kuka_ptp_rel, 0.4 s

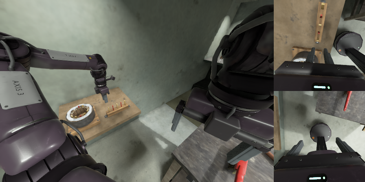R joints 163 15 -108 111 -62 66 -168, 308 5 377, 0 0 -100, 0 -100 0, 110. L joints -5 126 -15 98 -64 33 87, 384 541 176, 0 0 -100, -26 -97 0, 28. Torso joints 691. Base. Camera 124 57 600, 65 50 -57, 61 -79 0

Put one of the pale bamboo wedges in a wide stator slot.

R: PTP_REL {A1 -0.04, A2 0.08, A3 0.08, A4 0.13, A5 0.02, A6 -0.08, A7 0.12}
L: PTP_REL {A1 -7.50, A2 -4.19, A3 0.28, A4 -1.36, A5 6.39, A6 -5.12, A7 -1.44}
L: GRIP(27.1)
